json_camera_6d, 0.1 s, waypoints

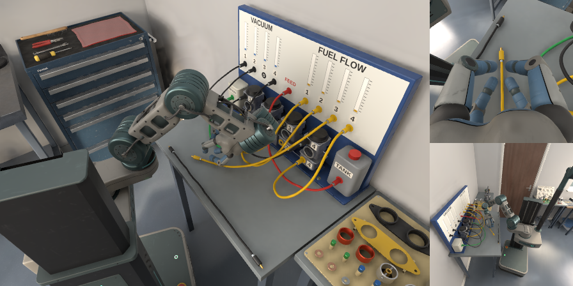R -10 27 1012, -57 33 76, 81 6 58, 28, tips 0 -23 157, 23 0 157, 0 24 157, -23 0 157. Base. Camera 800, -7 -72 -70
{"arm": {"position": [-0.010, 0.027, 1.012], "rotation": [-0.146, -0.944, 0.297, 0.811, 0.058, 0.583], "gripper": 0.028, "thumb": [0.000, -0.023, 0.157], "index": [0.023, 0.000, 0.157], "middle": [0.000, 0.024, 0.157], "ring": [-0.023, 0.000, 0.157]}, "base": [0.000, 0.000, 0.000]}

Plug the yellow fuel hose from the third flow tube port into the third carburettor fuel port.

{"arm": {"position": [-0.010, 0.034, 1.019], "rotation": [-0.153, -0.952, 0.266, 0.791, 0.043, 0.610], "gripper": 0.027, "thumb": [0.000, -0.023, 0.157], "index": [0.024, 0.000, 0.157], "middle": [0.000, 0.024, 0.157], "ring": [-0.024, 0.000, 0.157]}, "base": [0.000, 0.000, 0.001]}
